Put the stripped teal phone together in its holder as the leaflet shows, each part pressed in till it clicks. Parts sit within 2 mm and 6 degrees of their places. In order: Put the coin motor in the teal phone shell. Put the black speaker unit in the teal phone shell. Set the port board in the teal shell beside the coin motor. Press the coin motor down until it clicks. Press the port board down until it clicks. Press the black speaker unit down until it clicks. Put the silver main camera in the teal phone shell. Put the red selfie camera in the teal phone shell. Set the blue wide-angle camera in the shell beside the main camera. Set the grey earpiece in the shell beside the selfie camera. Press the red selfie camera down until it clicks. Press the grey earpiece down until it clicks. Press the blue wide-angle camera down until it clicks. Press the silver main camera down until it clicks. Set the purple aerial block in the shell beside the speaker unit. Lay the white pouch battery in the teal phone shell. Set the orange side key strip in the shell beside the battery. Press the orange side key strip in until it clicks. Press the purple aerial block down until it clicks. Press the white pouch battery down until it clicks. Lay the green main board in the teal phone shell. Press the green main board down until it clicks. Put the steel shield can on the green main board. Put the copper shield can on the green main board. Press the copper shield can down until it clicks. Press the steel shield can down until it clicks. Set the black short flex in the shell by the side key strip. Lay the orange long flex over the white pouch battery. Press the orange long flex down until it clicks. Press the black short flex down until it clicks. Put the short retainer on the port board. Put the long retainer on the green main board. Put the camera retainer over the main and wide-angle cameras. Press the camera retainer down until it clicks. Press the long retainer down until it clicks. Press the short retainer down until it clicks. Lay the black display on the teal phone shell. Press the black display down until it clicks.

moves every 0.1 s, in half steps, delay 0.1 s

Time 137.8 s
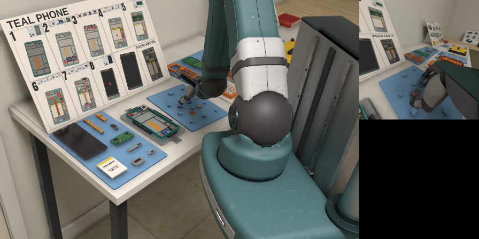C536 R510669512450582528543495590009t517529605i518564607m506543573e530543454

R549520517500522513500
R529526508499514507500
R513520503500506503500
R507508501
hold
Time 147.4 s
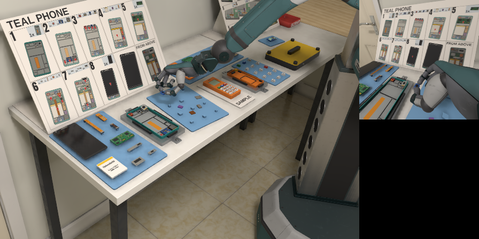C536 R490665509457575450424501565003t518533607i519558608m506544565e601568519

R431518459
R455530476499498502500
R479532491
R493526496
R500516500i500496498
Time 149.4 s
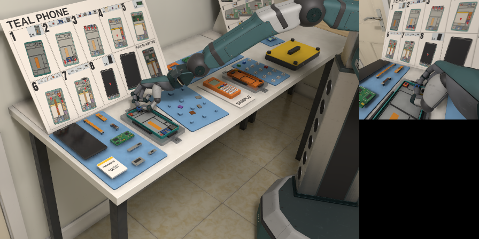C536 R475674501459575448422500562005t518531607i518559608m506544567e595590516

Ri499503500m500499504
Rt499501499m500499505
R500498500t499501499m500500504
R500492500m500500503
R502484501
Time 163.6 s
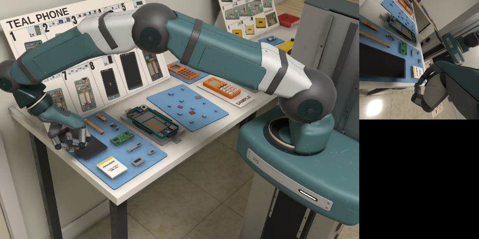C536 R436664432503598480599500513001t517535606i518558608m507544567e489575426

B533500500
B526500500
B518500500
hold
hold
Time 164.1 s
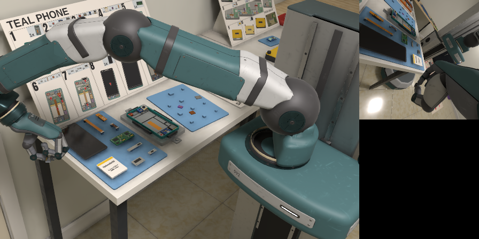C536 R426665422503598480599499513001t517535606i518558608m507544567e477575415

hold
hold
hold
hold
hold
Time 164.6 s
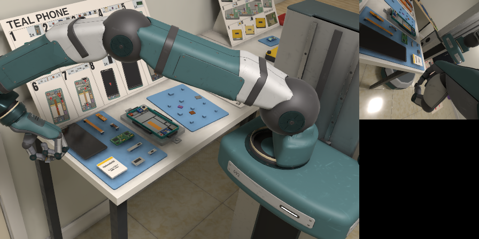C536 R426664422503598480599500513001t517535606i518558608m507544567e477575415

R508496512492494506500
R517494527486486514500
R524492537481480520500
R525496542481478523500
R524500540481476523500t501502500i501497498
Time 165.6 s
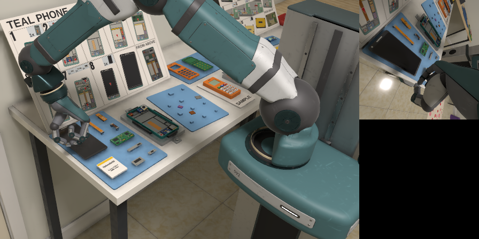C536 R435663438484588455584536540001t518534607i519557607m507544566e489555425

R524500540493472525500t500503498m500500501
R524502540495470525500
R525502539497470523500
R525500539499470523500m500500501
R524500540501468521500
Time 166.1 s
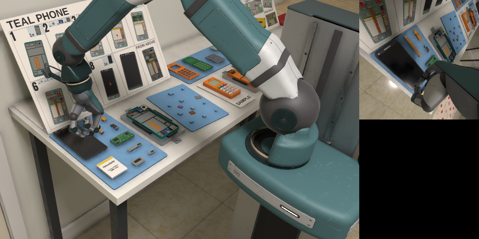C536 R442664448480581445562554557001t518534607i519557607m507544567e498547430

R522500539502468523500
R522500539503468521500
R524500537506468521500
R522498539508468519500
R522500539509468518500t500504498
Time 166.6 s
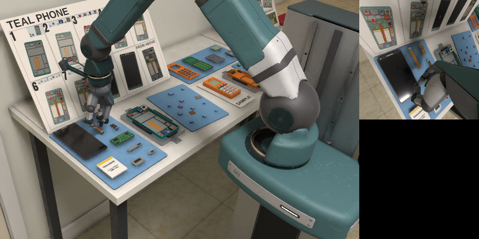C536 R448664458481579442532561573001t518534607i519557607m507544567e505542434

R522498539512468517500m500500499
R525500539513468516500i500497499
R524498537514466514500m500500498
R524498537515466513500i501497498
R522498539517468511500
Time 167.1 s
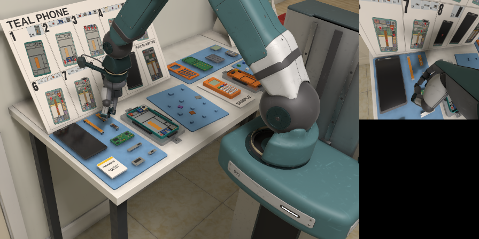C536 R454663468487583446500554584001t518535607i518557608m507544566e511538437

R522500536518468510500
R522500536521468509500
R522498536521468509500
R522498536522470508500
R523498535522470505500
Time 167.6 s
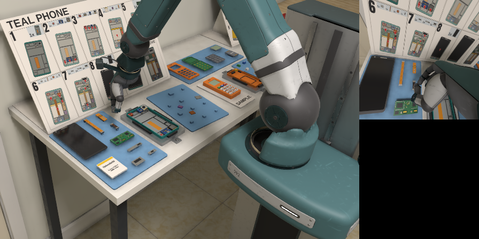C536 R460663478493591458471538588001t518534607i519557607m507544565e516536439

R523500535523470503500
R522498533524470502500
R522500533524470502500
R522498533526470500500
R522500533527472499500
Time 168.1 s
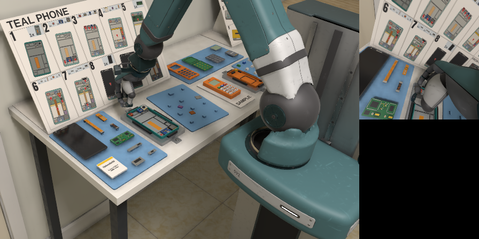C536 R465663487500597477447519583001t518534607i519557607m507544565e520535441

R523502532527472499500
R521506531528474497500
R520514529527476496500
R515530523521480497500
R511542515514488496500
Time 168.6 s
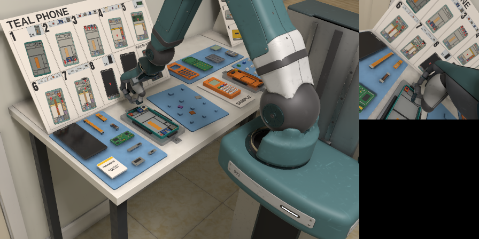C536 R471665496505600501429502571001t518534607i519557607m507544565e521536444

R506542508507494498500t501504498i500498500
R502530504t501503498m500500501
R500516500m500500502
hold
hold
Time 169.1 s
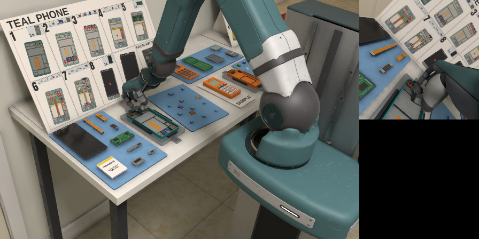C536 R472673498506600506426500568001t518535606i519558608m507544566e518541449

hold
R500504500
R500508500
R502510501
R502508501
R500506500
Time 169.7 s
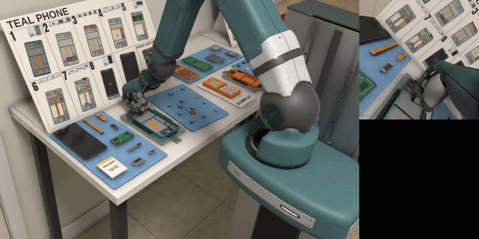C536 R472674498506600506426500568001t518535606i519558608m507544567e517542449

R500504500
hold
R501502498t500502500i500498499m500500501
Rt500501500i500499500m500500501
Rt500499500i500501500m500500499
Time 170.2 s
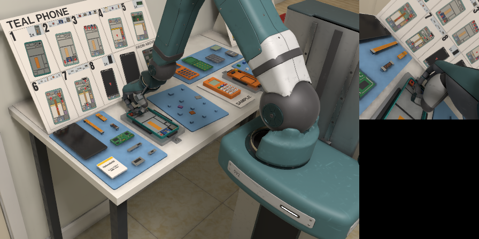C536 R472675498506600506426500568001t518535606i519558608m507544567e517542450

R500500500t500496501i500504500m500500499
Rt500496500
Rt500498499
Rt500500499
hold
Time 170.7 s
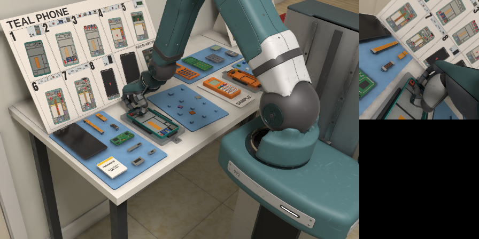C536 R472675497506600506426500568006t518531607i519561608m507544567e517542450

R500498500i500501500
R500492500
R500484500i500502500m500500502
R504474498i500501500m500499505
R507464495i499500500m500500505
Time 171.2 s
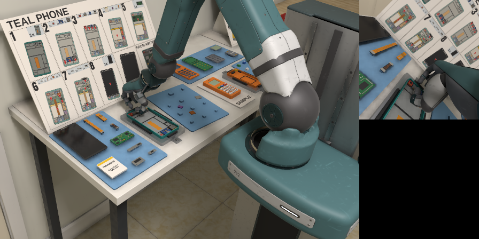C536 R472673497506600506426500568006t518532606i518563608m507544568e518541449

R511456493500502500500m500500505
R514456493t499499500
R509472495
hold
hold
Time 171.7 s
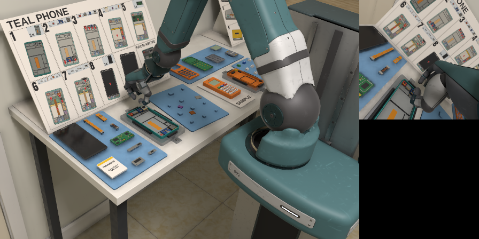C536 R474664496506600506427500568006t518531606i518563608m507544574e523535444

R499500502
hold
Rt512506503i500505503m499500505
Rt534522500i497536510m498511532
Rt545539489i504565500m495554551
Rt536552475i506568486m497598530
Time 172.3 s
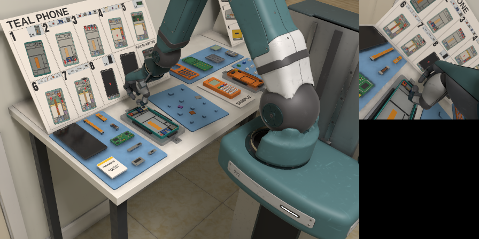C536 R474664496506600506427500568005t531537609i517572614m506543583e523535444

Rt509553467i508541483m500598495
Rt491539473i507516489
Rt487521485i505505495m502511492
Rt493505499i503500501m500492506
Rt496493509i502490510m500448521
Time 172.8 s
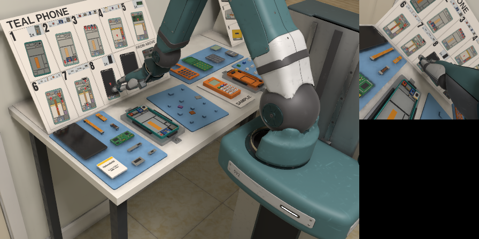C536 R474664496506600506427500568027t559602574i526639601m504650606e523535444

Rt492485516i503482515m501406496
Rt483479516i502478516m501407456
Rt482482512m500443442
Rt485489506i500491505
Rt493495502i500492503m501499487
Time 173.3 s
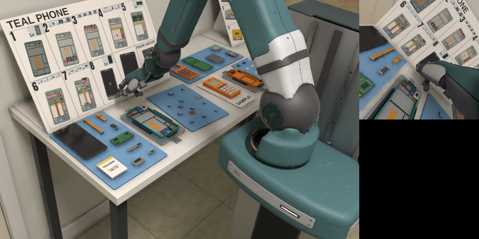C536 R474664496506600506427500568000t541584593i529618618m505541581e523535444

Rm500500493
R501500498t499498500m500501495
R509504486502504504500t500499500
R517508473502506510500t499499500
R530514454503510515500
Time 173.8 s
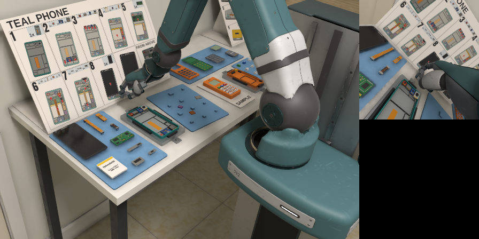C536 R475665495505600506427499569000t533578595i529610621m505540564e523535443

R536518447503512518500
R532524454503510515500
R520530470502506510500
R510530485
R502526494
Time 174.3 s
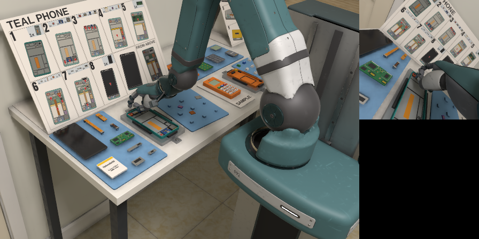C536 R481670485493599509434489574000t533578595i529610621m505540564e522536444

R501520498500500500500
R500514500
hold
R500504500
R501508498
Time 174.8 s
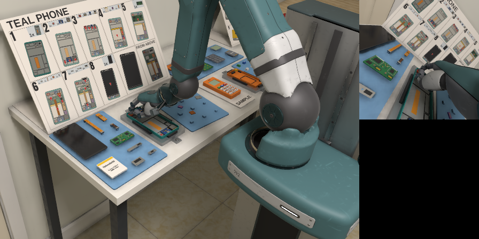C536 R482674484492599509434488574000t533578595i529610621m505540564e519539447

R503516497
R503520497
R503524497
R504526498498500499500i500498501
R504528498i500498502
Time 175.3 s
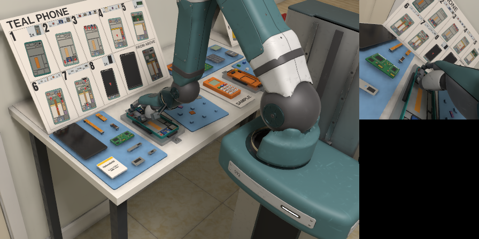C536 R482677484491599511435486574000t533578595i529614619m505540564e517542449

R504528498i500497502
R504526501i500494503
R502524504
Ri501490505
R499510507i501488505
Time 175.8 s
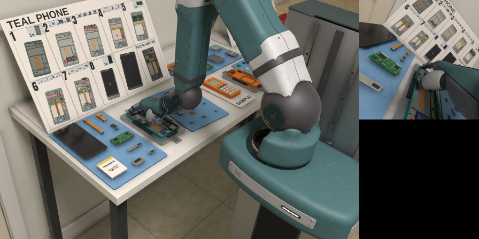C536 R482678483488598513435482574000t533578595i528619617m505540564e516544451

R498498509i501487506
R497488510i501487505
R498482509i501487505
R501476506i501488504
R502474501i500492503
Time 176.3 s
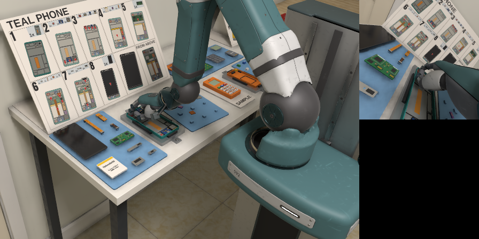C536 R482675484490599511435485574000t533578595i529608622m505540564e518541448

R503482500i500502499
R500492500i499508497
hold
Ri500505498
R502500501
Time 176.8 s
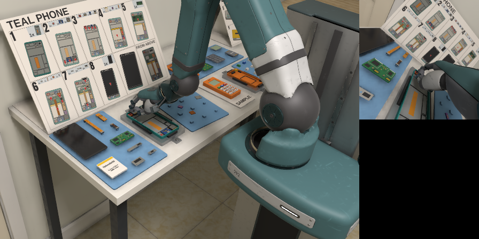C536 R482672484492599509434488574000t533578595i529607622m505540564e521537445

R508502509500504500500
R516502516500506500500i500501500
R516506516500506500500
R511510512
R505512507500502500500
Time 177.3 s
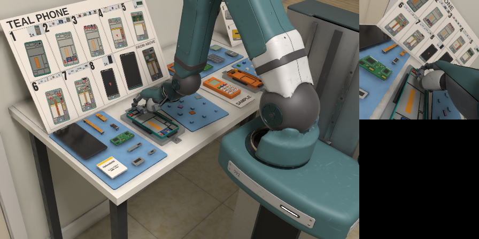C536 R484672486492599509437488576000t533578595i529610621m505540564e522538447

R503512503
R503516500
R503520497
R503522497
R504522495
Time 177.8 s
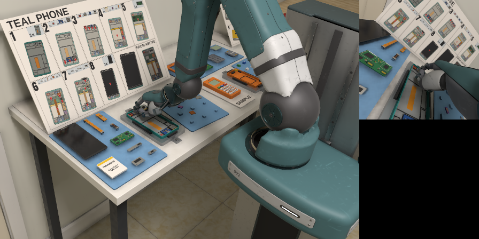C536 R485676487492599510437487577000t533578595i529611621m505540564e520540450

R503524497i500496502
R503526497
R504526498
R503528500i500491503
Ri501490504
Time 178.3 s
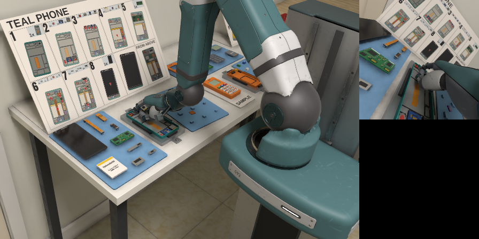C536 R485678486489599513438483577000t533578595i528617618m505540564e518543452

R502522501
R502510504i501488505
R499498507i501487505
R496488507i501487505
R498480506i501488505
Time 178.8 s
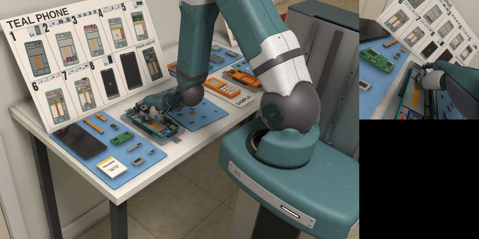C536 R485677487489599513438483577000t533578595i529615619m505540564e518543452

R500474503i501488504
R502472501i500490503
R500482500i499502499
R500494500i499508498
Ri499509498
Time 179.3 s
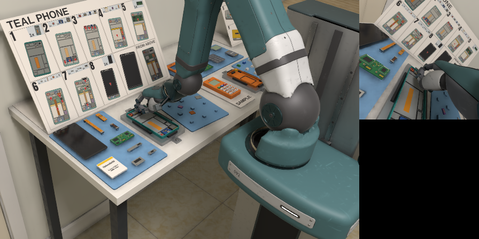C536 R485672487492599510437487577000t533578595i529601624m505540564e522537447

hold
R502500501i500502499
R506500508500502500500
R514502514500506500500
R516504516
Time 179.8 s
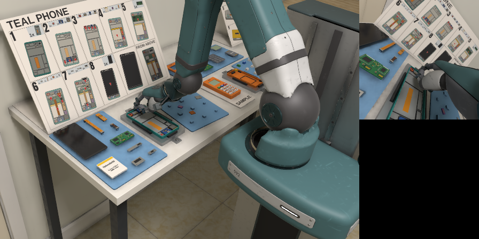C536 R485672488492599510438488577000t533578595i529610622m505540564e522537447

R512508510500504500500
R506510505
R503512503
R503516500
R503520497
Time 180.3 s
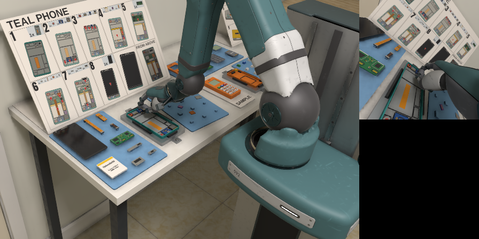C536 R488674490493599510440488579000t533578595i529610621m505540564e523539450

R503520497
R503522497
R503524497
R503526497
R504526498i501495502
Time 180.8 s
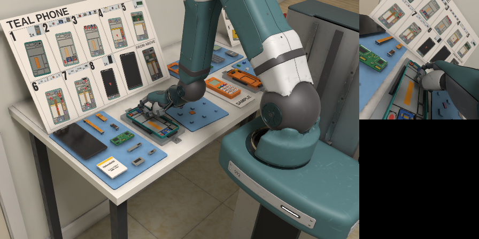C536 R488677489491599512441485579000t533578595i528615619m505540564e521542452

R503526500i501491504
R502524501i501489505
Ri501487506
R502510504i501486506
R501498506i501485506
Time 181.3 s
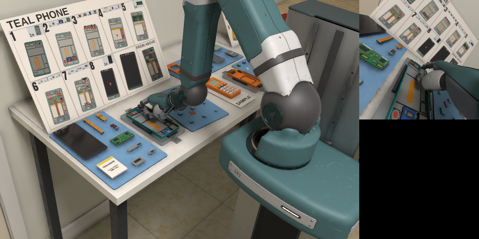C536 R488678489489598514441482579000t533578595i528618618m505540564e519544454

R498488506i501485506
R498482506i501487505
R500476503i501489504
R502474501i500492502
R500482500i500503499
